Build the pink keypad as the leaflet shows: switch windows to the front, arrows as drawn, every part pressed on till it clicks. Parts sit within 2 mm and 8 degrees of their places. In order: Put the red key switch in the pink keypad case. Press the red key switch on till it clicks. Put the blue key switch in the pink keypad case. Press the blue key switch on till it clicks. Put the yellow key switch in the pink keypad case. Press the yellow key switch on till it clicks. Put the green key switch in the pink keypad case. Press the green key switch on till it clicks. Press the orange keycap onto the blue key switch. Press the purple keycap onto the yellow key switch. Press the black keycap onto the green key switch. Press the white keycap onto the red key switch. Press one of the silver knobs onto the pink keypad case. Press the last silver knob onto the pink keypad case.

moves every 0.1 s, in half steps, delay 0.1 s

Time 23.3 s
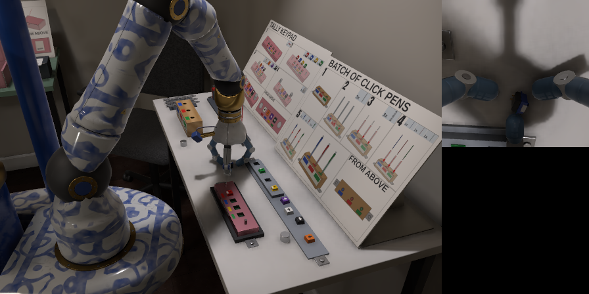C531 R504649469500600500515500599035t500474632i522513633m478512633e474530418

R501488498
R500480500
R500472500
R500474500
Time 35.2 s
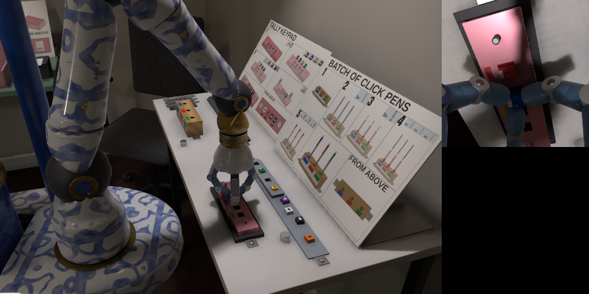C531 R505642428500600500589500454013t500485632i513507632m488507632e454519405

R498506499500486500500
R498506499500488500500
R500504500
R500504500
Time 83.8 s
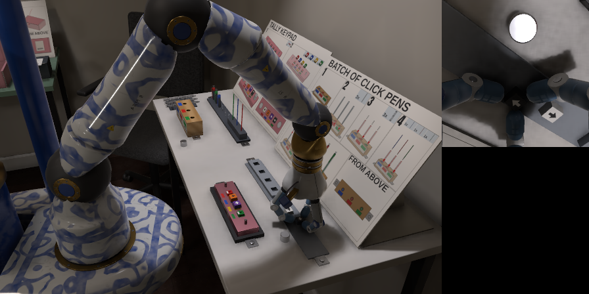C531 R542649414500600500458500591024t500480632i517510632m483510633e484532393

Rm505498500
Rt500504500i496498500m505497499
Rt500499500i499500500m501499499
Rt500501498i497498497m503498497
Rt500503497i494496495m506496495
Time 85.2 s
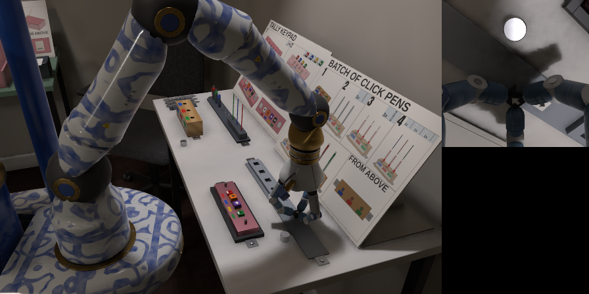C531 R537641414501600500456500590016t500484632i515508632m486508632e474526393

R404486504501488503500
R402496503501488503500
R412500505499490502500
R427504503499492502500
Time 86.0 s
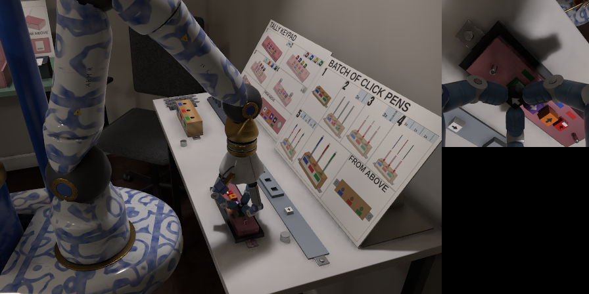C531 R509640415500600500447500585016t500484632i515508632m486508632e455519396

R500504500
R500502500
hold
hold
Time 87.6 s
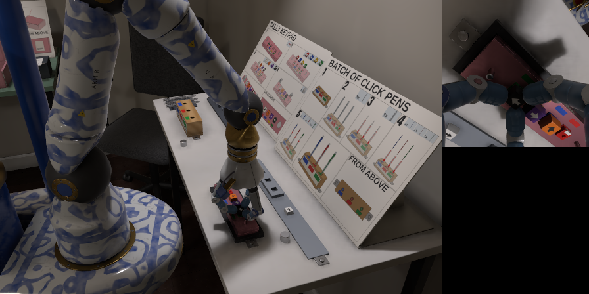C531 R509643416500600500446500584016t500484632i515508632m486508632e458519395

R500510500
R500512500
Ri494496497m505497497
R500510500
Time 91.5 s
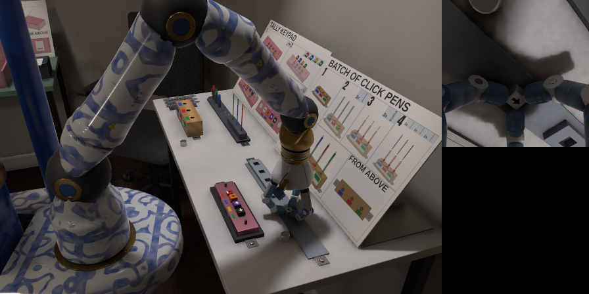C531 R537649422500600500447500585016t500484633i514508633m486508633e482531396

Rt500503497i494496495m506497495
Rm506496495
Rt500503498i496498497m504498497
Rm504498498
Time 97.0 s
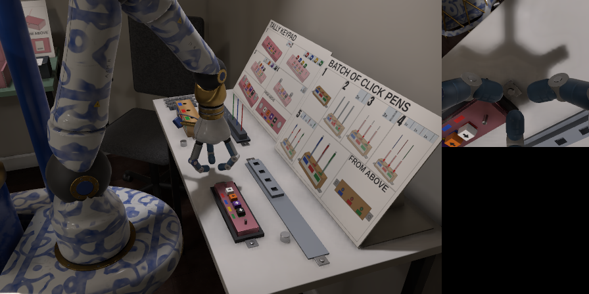C531 R492639457501600499577500564026t500479633i518510633m482510633e454520410

R447500603502486501500
R450500601502486501500
R449500603502484501500
R449500603502484501500
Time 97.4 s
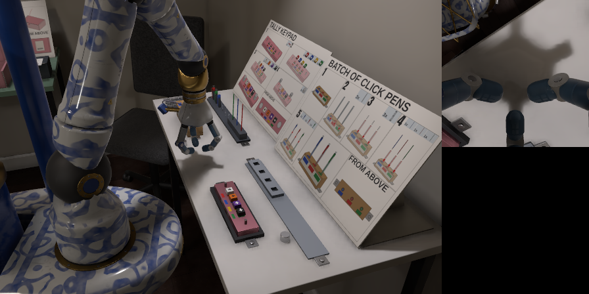C531 R480639479500600499570500572026t500479633i518510633m482510633e457523420

R450502599502486501500
R458512583502488501500
R469522563502492501500
R484526535502494501500
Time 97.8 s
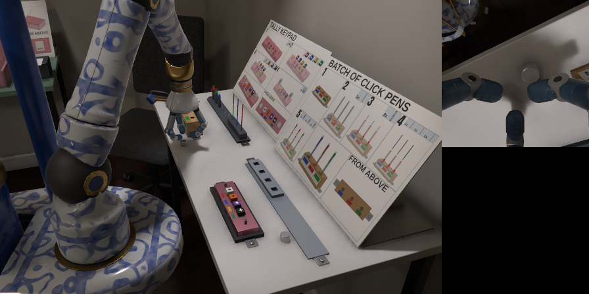C531 R471641499500600499562501578026t500479633i518510633m482510633e460529432

R496524511
R500514500
hold
hold
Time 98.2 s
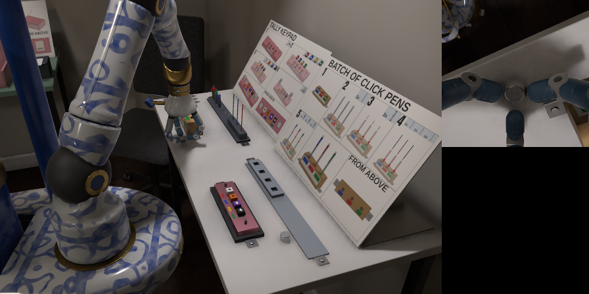C531 R469645502500600500561500579026t500479633i518510633m482510633e461532438

hold
hold
R503514499
R505526497
R503524499
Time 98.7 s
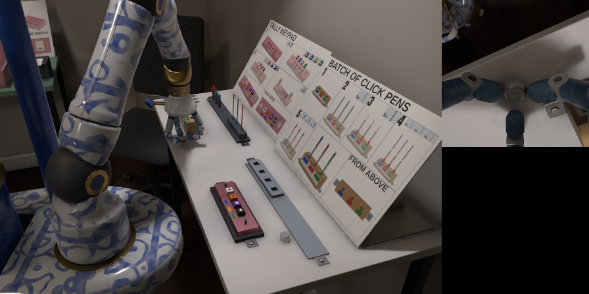C531 R469646502500600500561500579026t500479633i518510633m482510633e461533438

R501514498
R500506500
R500502500
hold
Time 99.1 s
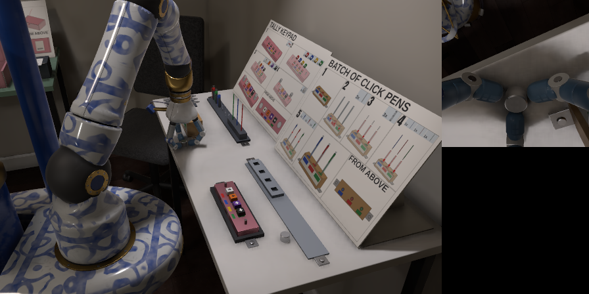C531 R470649501500600500561500579026t500479633i518510633m482510633e462534439

hold
Rt500503500i497499500m503499500
Rt500506500i495497500m505497500
hold
Rt500504500i495497500m505497500
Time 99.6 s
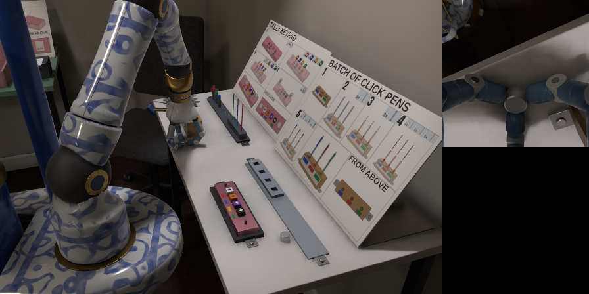C531 R470650501500600500561500579019t500482633i515509633m485509633e462534439

Rt500499499i499499499m501499499
Rt500501498i496498497m504498497
Rt500504497i494496495m506497495
Rt500506497i493496495m508496495
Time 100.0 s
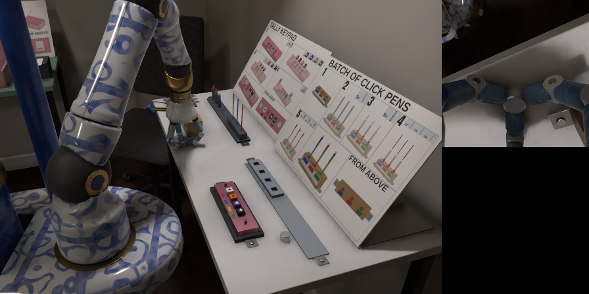C531 R470649501500600500561500579017t500483632i514508633m486508633e462534439

Rm507497496
hold
R500498500
R500486500
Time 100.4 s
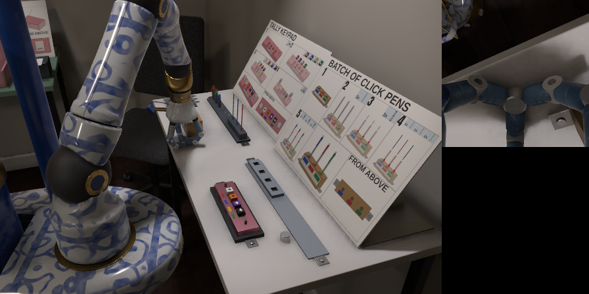C531 R470650501500600500561500579015t500484632i513508632m487508632e462534439

R502474494500502500500
R513460473500506500500
R526452447500510500500
R541458419500516500500
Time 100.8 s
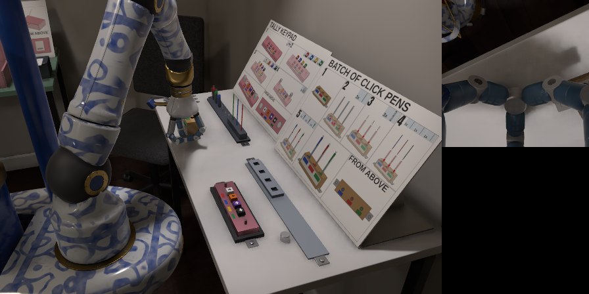C531 R472643498500600500563500578015t500484632i513508632m487508632e461531435

R552472399498522499500
R555486392497524501500
R555496390497522501500
R555500392500522500500
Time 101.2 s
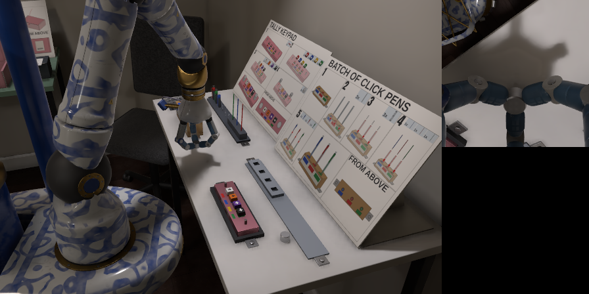C531 R482638477500600501574500567015t500484632i513508632m487508632e458523421

R555500390500524500500
R555500390498524499500
R554500394497522501500
R547500408497518501500
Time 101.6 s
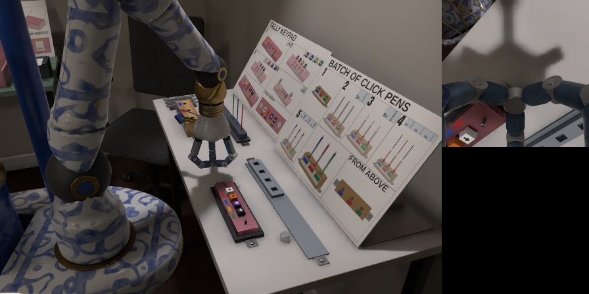C531 R494638454500600501584499554015t500484632i513508632m487508632e454520410

R536500430498514499500
R519506462498508499500
R508510488i494495496m505496496
R503510499
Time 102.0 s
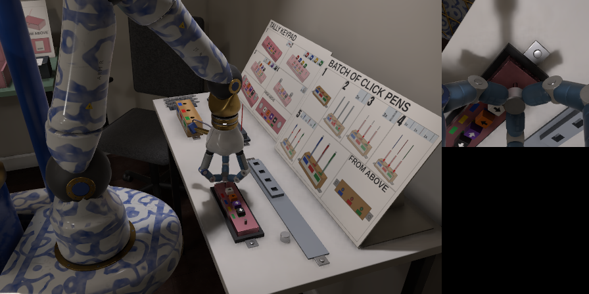C531 R500639441500600501589500546015t500484632i513508632m487508632e454519405

R500506500498500499500
hold
hold
R500500500
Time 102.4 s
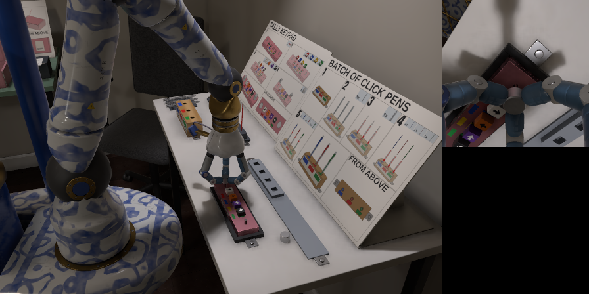C531 R501640441500600500589500546015t500484632i513507632m487507632e455519406

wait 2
R500502500
R499504502
R499504502
R500506500
R501506498
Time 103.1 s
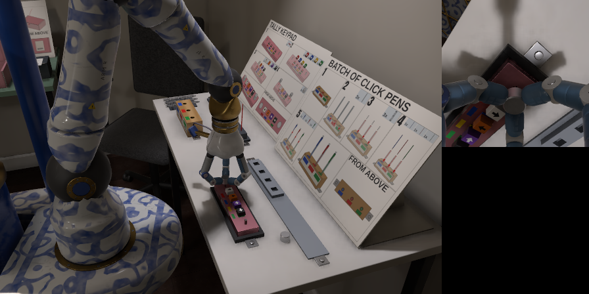C531 R501641441500600500589500546015t500484632i513507632m487507632e456520407

R500506500
R500504500
hold
hold
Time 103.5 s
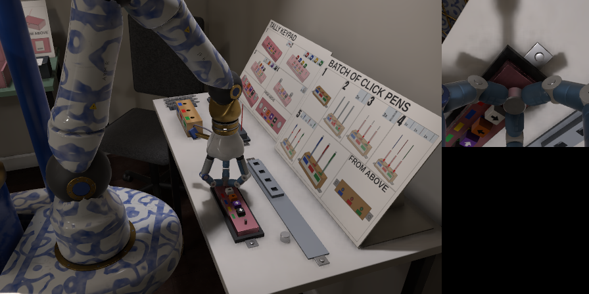C531 R501642441500600500589500546015t500484632i513507632m486507632e457520407

hold
R500504500t500508495i490493493m510495494
R500510500t500512492i485490488m515492489
R500514500m516491489
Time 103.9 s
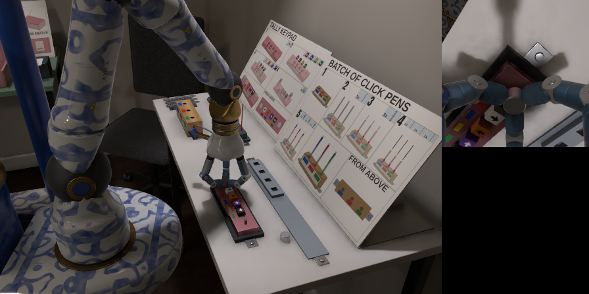C531 R501642441500600500589500546015t500484632i513507632m487507632e457520407

R500514500
R500514500i485490488
R500518500
Ri484491488m516492488
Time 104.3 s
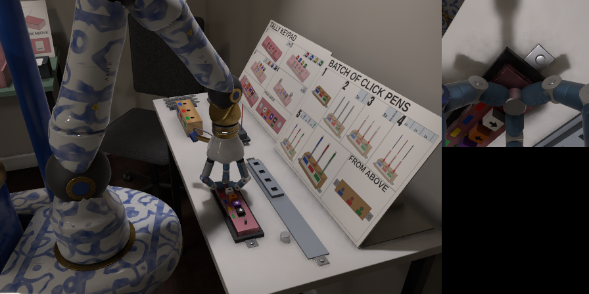C531 R501644442500600500589500546014t500484631i513507631m487506631e458520408

hold
hold
R498506499t500506497i491495495m509495495
R498500499t500500501i499500500m501500500
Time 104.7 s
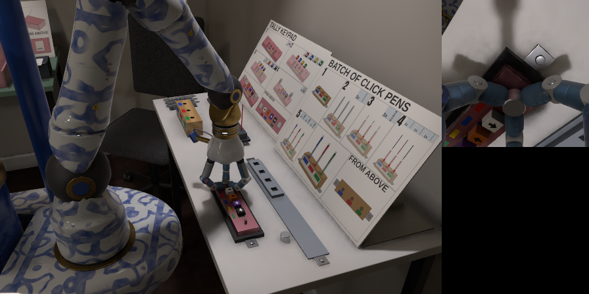C531 R501644442500600500589500546014t500484631i513507630m487507631e458520408

R498498499t500499500i501500500m499500500
R498498499t500498500i501500500m499500500
R500496500t500497500i502500500m498500500
R500492500t500497500m498501500
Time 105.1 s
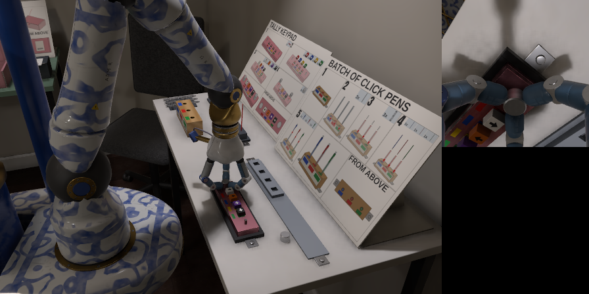C531 R501644441500600500589500546017t500483632i514508631m485508631e458520407

R500482500i502501500
R503474497t500500499
R516476478500502500500t500500499m499501500
R533482456t500499501i502501501m498502501
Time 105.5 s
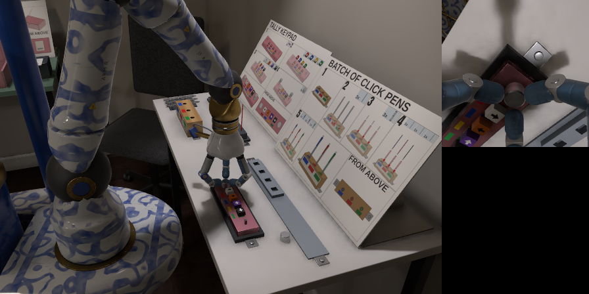C531 R501640441500600500589500546022t500480631i516509631m483508631e455519406

R552492433500504500500i502501501
R565498418500506500500
R569500411500506500500i501501501
R569500411498506499500
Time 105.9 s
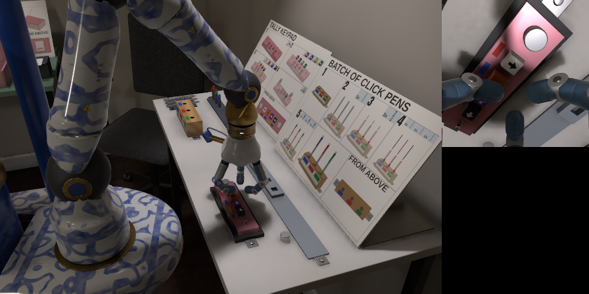C531 R511638428500600501590500543025t500479632i518510632m482510632e457520403

R569500411498506499500
R569502413499506497500
R558518426
R543532445498504499500
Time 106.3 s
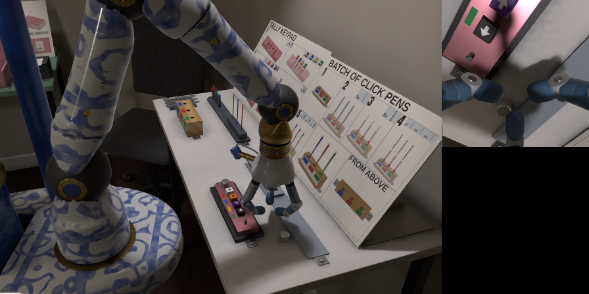C531 R527639407500600501592500539026t500479633i518510632m482510632e468523397

R525530470
R508520490
R500510500
hold
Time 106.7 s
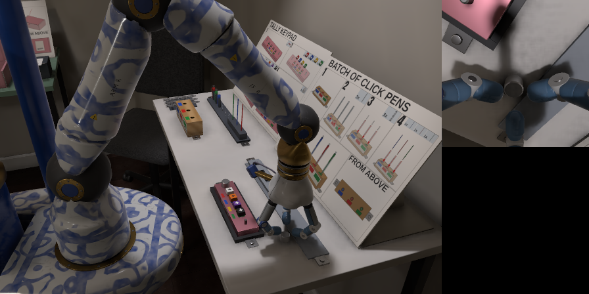C531 R532644402499600500593501538026t500479633i518510632m482510632e473525396

hold
hold
R499512497
R497524497
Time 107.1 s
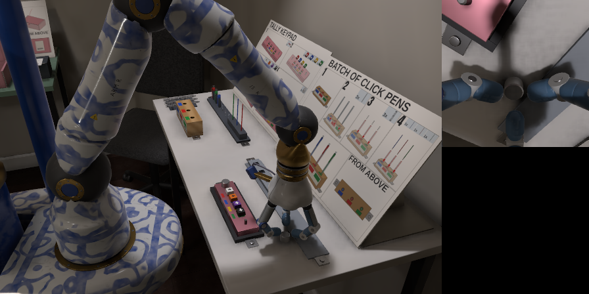C531 R532645402500600500593500538026t500479633i518510632m482510632e473526396

R499524497
R498516499
hold
hold
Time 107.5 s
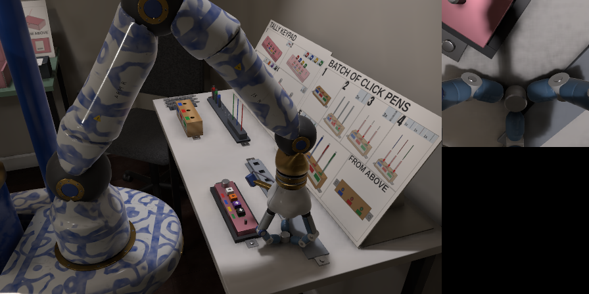C531 R531649401500600500593500538026t500479633i518510632m482510632e476527396

R500500500
hold
Rt500503500i498499500m502499500
Rt500505500i496498500m504498500
Rt500505500
Rt500504500i496498500m504498500
Rt500504500i496498500m504498500
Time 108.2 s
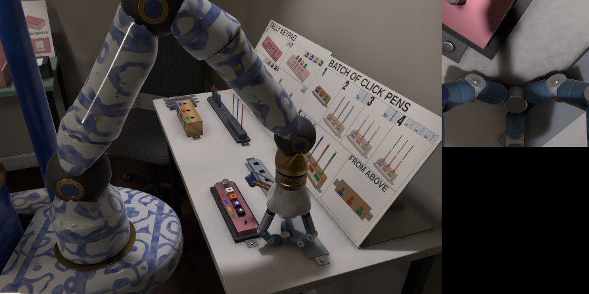C531 R531649401500600500593500538019t500483633i516509633m484509632e476527396

Rt500499500i499500500m501500500
Rt500501498i497498497m503499498
Rt500503497i494497496m505497496
Rt500505497i493496495m507496495
hold
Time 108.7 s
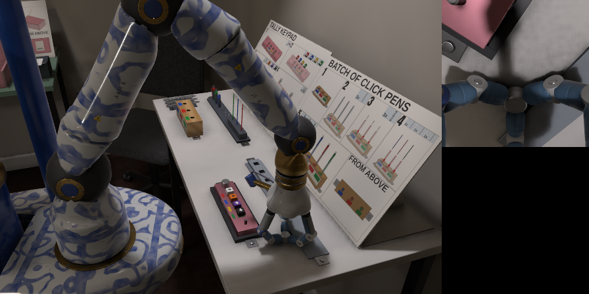C531 R531649401500600500593500538016t500484632i514508632m486508632e476527396

R500498500
R500486500
R493474502500502500500
R460460512500514500500
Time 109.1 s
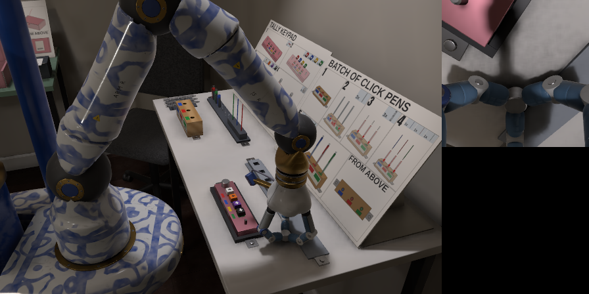C531 R531648401500600500593500538015t500485632i514508632m486508632e475527396

R425452524500528500500
R406456530500534500500
R410472529502532501500
R443492519501522503500
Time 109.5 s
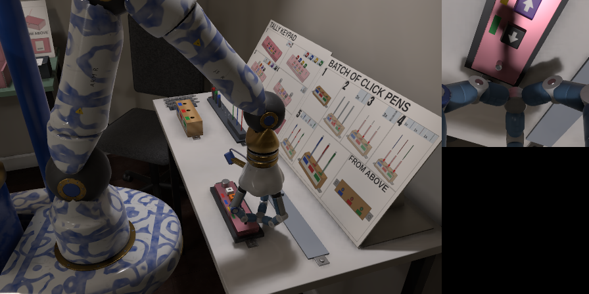C531 R516639406501600500598499519015t500485632i514508632m486508632e460520398

R481508506
R500512500
R500508500
hold
